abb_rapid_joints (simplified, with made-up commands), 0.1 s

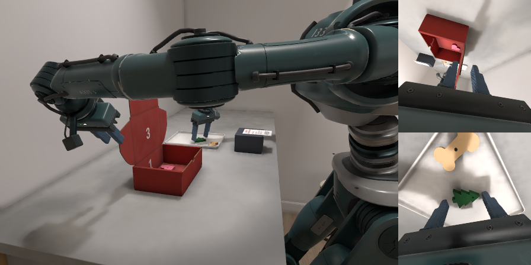R joints 93 55 -122 88 81 -55 65, 513 -373 28, 18 -9 -98, 45 89 0, 71. L joints 84 37 -88 53 133 -78 -81, 590 193 175, -5 -71 -70, 100 -2 -5, 28. Torso joints 421. Base. Camera 223 740 362, 25 -93 -27, -97 -26 0
T_ROB_R: MoveAbsJ [93.2,55.4,-121.7,88.2,81.2,-55.3,64.6], v10, fine, tool0;
T_ROB_R: g_MoveTo 71.2;
T_ROB_L: MoveAbsJ [83.7,37.4,-88.5,53.0,132.7,-78.2,-81.1], v10, fine, tool0;
T_ROB_L: g_MoveTo 28.1;
Set_torso [420.6];
Set_base [0.0,0.0,0.0];

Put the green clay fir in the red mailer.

T_ROB_R: MoveAbsJ [91.6,54.5,-121.6,86.8,80.8,-54.3,64.8], v100, fine, tool0;
